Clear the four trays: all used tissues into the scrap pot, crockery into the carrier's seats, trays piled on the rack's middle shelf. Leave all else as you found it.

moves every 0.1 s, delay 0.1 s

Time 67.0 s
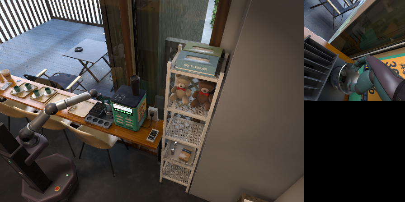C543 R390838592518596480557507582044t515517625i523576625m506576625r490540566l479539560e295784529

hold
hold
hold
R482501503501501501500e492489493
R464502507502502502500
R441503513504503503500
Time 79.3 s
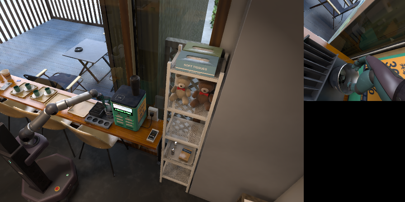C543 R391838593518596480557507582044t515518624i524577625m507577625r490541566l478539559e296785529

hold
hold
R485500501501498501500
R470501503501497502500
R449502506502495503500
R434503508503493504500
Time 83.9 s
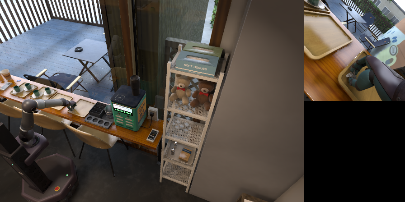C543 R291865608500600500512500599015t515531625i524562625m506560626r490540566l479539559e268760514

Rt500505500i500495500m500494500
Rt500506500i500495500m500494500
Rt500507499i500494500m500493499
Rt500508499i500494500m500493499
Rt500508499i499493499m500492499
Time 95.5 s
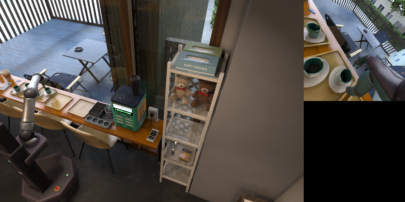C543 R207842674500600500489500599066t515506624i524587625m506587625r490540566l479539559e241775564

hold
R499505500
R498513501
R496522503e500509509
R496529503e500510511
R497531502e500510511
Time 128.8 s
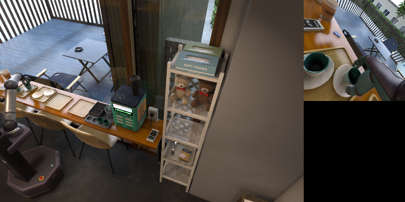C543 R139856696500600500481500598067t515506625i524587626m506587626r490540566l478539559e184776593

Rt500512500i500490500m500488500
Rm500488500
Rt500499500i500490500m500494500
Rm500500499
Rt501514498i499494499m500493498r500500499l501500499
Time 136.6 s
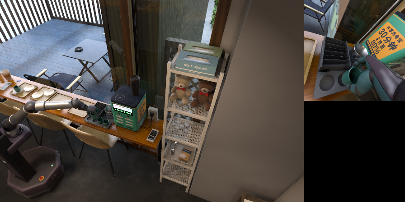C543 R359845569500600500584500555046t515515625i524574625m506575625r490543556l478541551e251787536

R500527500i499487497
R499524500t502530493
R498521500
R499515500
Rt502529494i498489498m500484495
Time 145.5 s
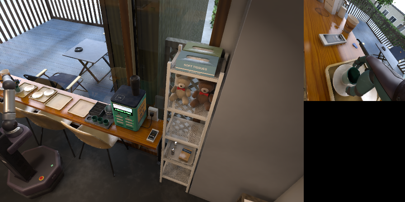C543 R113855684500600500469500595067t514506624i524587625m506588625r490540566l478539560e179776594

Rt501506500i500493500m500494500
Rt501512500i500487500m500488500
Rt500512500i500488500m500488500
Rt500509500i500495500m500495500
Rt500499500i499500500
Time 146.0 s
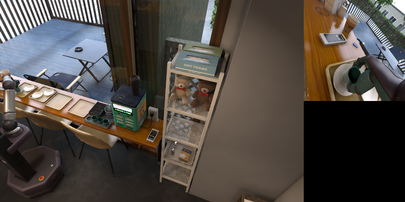C543 R113856684500600500469500595048t515514625i524577625m506577626r490540566l478539560e179776594

Rt501515498i499493499m500493498r500500498l501501499
Rt503530492i499485497m500485495r500500497l501500497
Rt504541487i498479495m500481493r500500497l501500497
R500499499t503539488r500500497l501500497
Rt503540486i498477494m500479493r500500497
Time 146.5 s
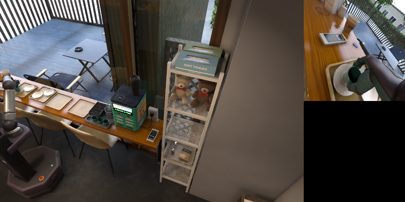C543 R113856684500600500469500595045t515517624i524577625m506576625r490540563l479539557e179776594

Rt503540487i498477495r500500497l500500498
Rt503537488i498478495m499480494r500500497l500500498
Rt503534490i497481496m499482495l500500498
Rt503529492i498484497m499485496r500501497l500501498
Rt503526494i498486497m500487496l500501498
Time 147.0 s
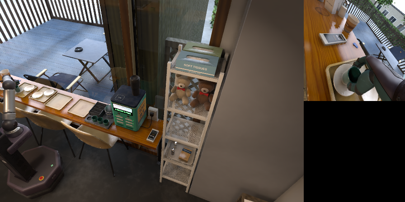C543 R113856684500600500469500595045t515516624i524576625m506576625r490540558l479540553e179776594

R501497499t503522495i498488498m500489497
R501487499t503521496r500501499l500501499
R501475499l500501499
R504461498500501500500t502528493i499484497m500486496r499502499l500501499
R509454495500502500500t502534491i499482496m500484495e509489488
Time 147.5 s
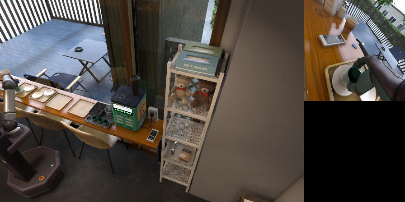C543 R113850684500600500469500595046t516515624i524576625m506575625r490542556l478541551e180775593

R525458488500504500500t503538488i498480495m500482494
R542468479500507500500t503539488i497479495m500481494
R561480470500510500500
R573489465500513500500t503537489i498480495m500482494
R580495462500514500500t503534490i498482496m500484495
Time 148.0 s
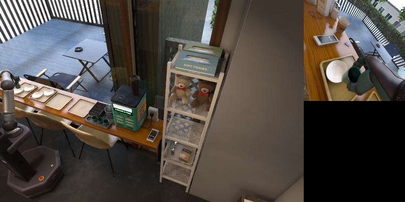C543 R130838676500600501478499598045t516516624i524576625m506575625r490543556l478542551e188765579

R583498460499515500500t502531492i498484497m499486496
R584499459499515500500t502528493i498485497m499487496e514477438
R585499459499515500500t502526495i498486498m500488497
R585500459500515500500t502525495
R584499459500514500500
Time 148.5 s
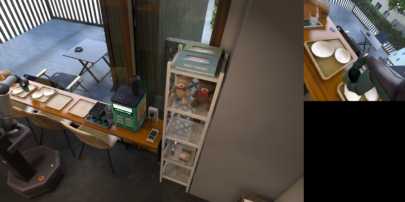C543 R163838660499600500499500600046t516515624i524576626m506575625r490543556l478542551e193755554

R584499459500514499500t501524495i499487497m500489497
R585499460499515499500t501525495
R585499460499515499500t502529493i498485497m500487496
R585499460500515500500t503533492i498483497m500485496
R584498459500515500500t503534491i498482496m500484495
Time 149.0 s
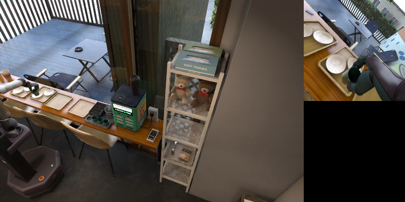C543 R197838645500600500519500598045t515515624i524576625m506575625r490543556l478542551e184752536

R584498459500515500500t503535490
R584498459500515500500t503533491i498483496
R585499459500514500500m500485495
R585499459500514499500t503531492i498484496
R585499459500514499500t503529493i498485497m499487496
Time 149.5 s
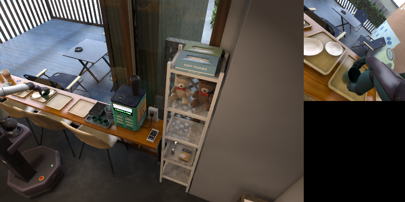C543 R230837629499600500538500592045t515515624i524575625m506575625r490543556l478542551e179752533

R584499459500515499500t503528494
R584499459499515500500t503527494i498486497
R584499459500515500500t502526494m500488496
R584499459500515500500m500488497
R584499459500515499500e538504506
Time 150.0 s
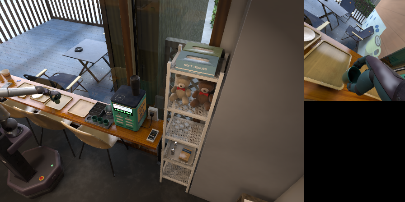C543 R264837613499600500556500583045t516515624i524576625m505575625r490543556l478542551e188753536

R584499460499515499500t502528494i498485497
R584499460499515499500
R584499460500515500500
R584499459500515500500
R584499459500514500500
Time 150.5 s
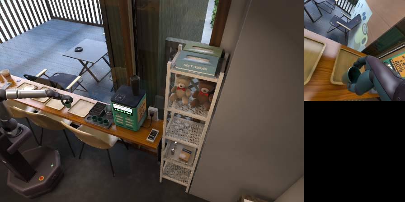C543 R297837597499600500572501570045t516515624i523576625m505575625r490543556l478542551e206756538

R583500460500514499500t502529493m501487496
R580501461500513499500
R575503463500511499500
R570505465500508499500t502530493i499484497
R564508468500505499500
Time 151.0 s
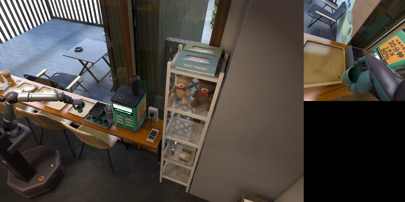C543 R329838582499600500582501557045t516515624i524576625m506575625r490543556l478542551e226765539

R556510473
R540508480t502529493
R523505488
hold
Rt502528494i498485497
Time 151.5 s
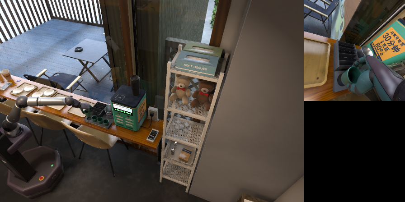C543 R344841574500600500583500555045t515515624i525575625m507575625r490543556l478542551e238774538

hold
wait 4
R497498500
hold
R497498501
hold
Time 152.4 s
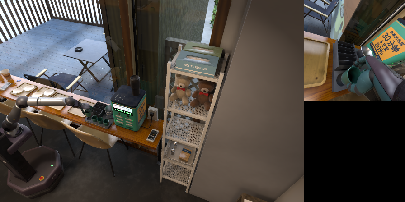C543 R344841574500600500583500555045t515515624i525575625m507575625r490543556l478542551e238773538

R498499500
hold
hold
R499505499
R499513499
R500522500
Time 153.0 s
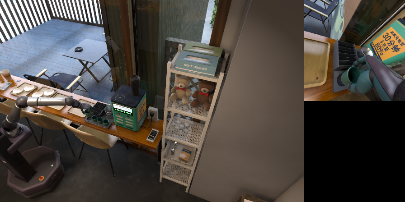C543 R344843575500600500583500555045t515515624i525575625m507575625r490543556l478542551e238774538

R500527500t503528494m499488497
R500527500
R499526500
R499522500
R498519500
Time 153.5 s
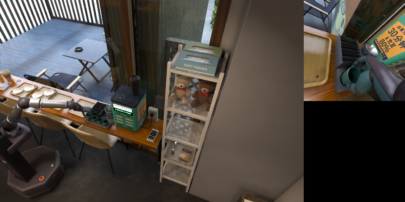C543 R345853575500600500583500555045t516515624i525576625m506575626r490543556l478542551e241776537

hold
R498506499t502521496i498489498m500491497
Rt501507499i499496499m500497499
Rt500499500i500501500m500501500
R499499500t500497500i501503500m500503500
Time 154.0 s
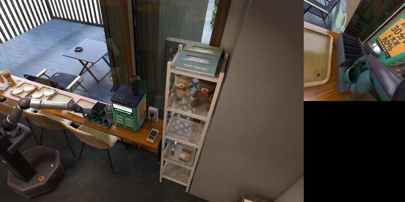C543 R344857575500600500583500555048t516514624i524577625m506576625r490543556l478542551e242777537

Rt500496500i500505500m500505500
Rt500492500i500510500m500510500r500500503l501499504
Rt499495500i499507500m500507500r500499504l500499503
Rt499498500r500498507l501498506
Rl500499503
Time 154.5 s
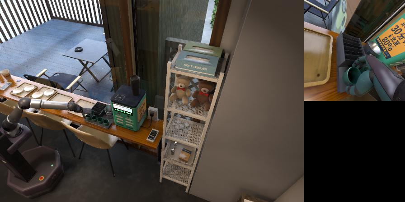C543 R344857575500600500583500555064t515507624i524586625m506585626r490541561l478540555e242777537

Rt500501500r500501503l500500503
Rr500500502l500500502
Rr500500502l501499502
Rl501500501
Rr500499501l501500501
hold
R499497499
R499490499
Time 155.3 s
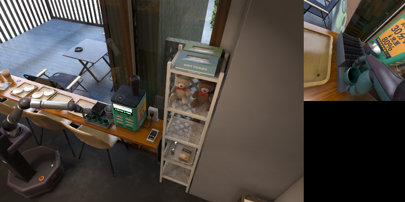C543 R344857575500600500583500555063t515508624i524586625m506585626r490540566l479539559e242777537

R499480500
R497468501
R493461503
R479464510499499500500
R461474519499497501500t500506500i500494500m501494500
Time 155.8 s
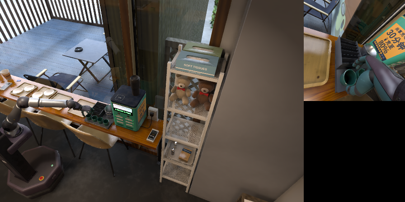C543 R343846576500600500583500555063t515508624i524586625m506585626r490540566l479539559e238773538

R443485529498496501500t500512500i500488500m501488500
R430493535498494502500t500512500i500488500m500488500
R424498539498494502500t500511500i500488500m500487500
R421500540498494502500t500510500m500494500
R420501540498494502500t500508500i500495500m500494500
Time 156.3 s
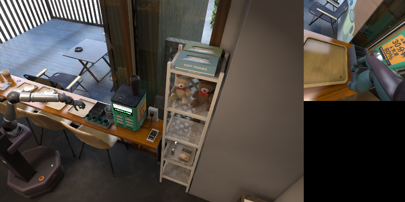C543 R317843589498600497579503561031t515523625i524569626m507569626r490540566l479539559e220762541

R419501540498494502500t500503500i500496500
R419502540498494502500t500503499m500497499
R420502540498494502500t501513496i499492498m500493497r500501498l500500498
R420502540498494502500t500501500i500499500m500499500r500501500l500499500
R420502540498493502500m500502501r500500501l500500501
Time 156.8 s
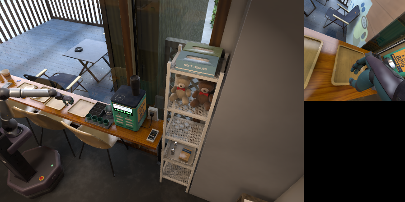C543 R285843606496600494574507567013t516534623i523562625m506562624r490541565l479539559e202755543

R420502541498493502500
R420502541498493502500
R421502541498494502500
R421502540498494502500
R421502540498494502500
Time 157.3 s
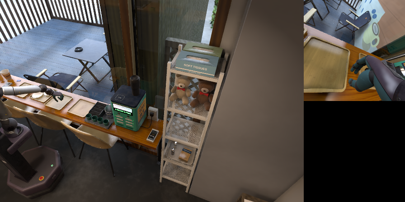C543 R254844623495599491567510573021t515529624i524565625m506565625r490540566l478539560e191753542

R420502540498494502500
R420502541498494502500
R420501541498494502500
R421501541498494502500e505503517
R421502540498494502500
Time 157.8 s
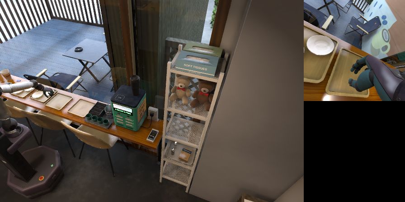C543 R222845639493599487561514578021t515529624i524565625m506565625r490540566l478539560e189753545

R421502540498494502500
R420502540498494502500
R420502540499494502500
R420502540499494502500
R421502540498494502500
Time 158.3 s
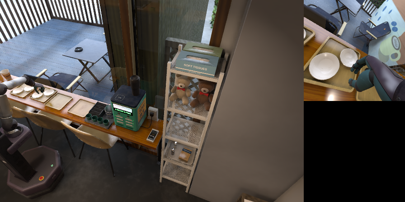C543 R191846656492598484554518582021t515529624i524565625m506565625r490540566l478539560e190756558

R421502540498494503500
R421502540498494502500
R420502540498494502500
R420502540499493502500
R421502540499494502500e474533553
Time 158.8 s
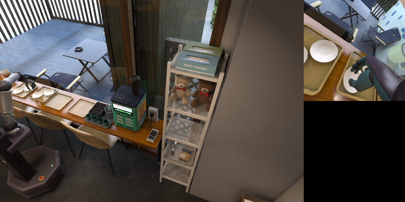C543 R159847673491598480546522586021t515529624i524565625m506565625r490540566l478539560e184765579

R421502539499494502500
R421502539498494502500
R422502539498494502500
R426502537498494502500
R445501527
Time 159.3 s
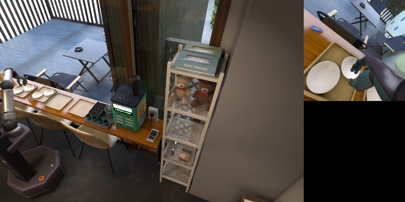C543 R128848689491597476538526589021t515529624i524565625m506565625r490540566l478539560e169783599

R467500515
R486499506501499501500
hold
hold
hold
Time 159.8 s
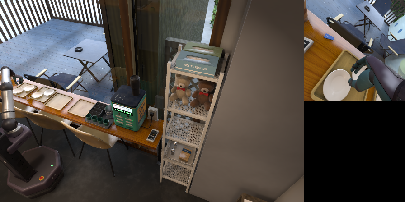C543 R119849694491597476536526590021t515529624i524565625m506565625r490540566l479539560e162790603

hold
R501498499
R501499499
R499506502
R496516505
R494528506
R493535506
R495536504
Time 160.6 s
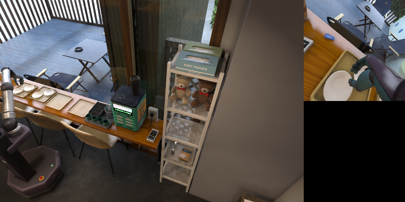C543 R118854695491597476536526590021t515529624i524565625m506565625r490540566l479539560e161794605

R497533502
R500523500
R500513499
R501506499
hold
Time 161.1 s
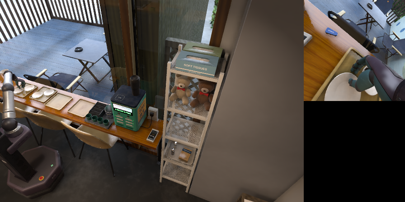C543 R117865696491597476536526590021t515529624i524564625m506565625r490540566l479539560e160796607

Ri500501500
R500501498i500502500
hold
Ri500503501
hold
R500499498i501503501
R501497498
R501495498i501503501
R500493497i501503501
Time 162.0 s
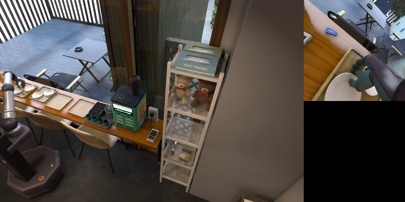C543 R117865696491597476536526590022t515529624i524566626m506565625r490540566l479539560e160796607

R498494493
R495496486i500499500
R494498482i499498499e504488493
R493499480
R493499479
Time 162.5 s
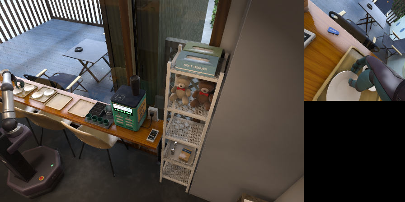C543 R115863692490597476536526590022t515529624i524565625m506566625r490540566l479539560e161792605

R493499480m500499500
R495496484502500499500
R497493489504500498500
R498486492509500497500m500498499
R499480493514500495500
